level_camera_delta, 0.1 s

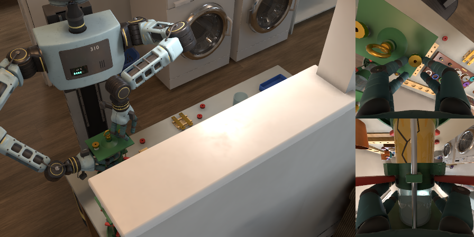R -280 1188 989, 81 21 54, -56 0 83, 68, tips 19 -42 131, 19 43 131, -19 38 131, -19 -38 131. L -215 1099 1014, 0 100 0, 44 0 90, 25, tips 18 21 131, 19 -21 131, -19 -20 131, -19 20 131. Base. Camera 1343, -1 71 70, 100 2 0

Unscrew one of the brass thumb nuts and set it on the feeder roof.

R500500500500500500485t500533493i503451483m503454482r503546484 L500500499500501500496t500497499i500504499m500503499r500496498 B500500500
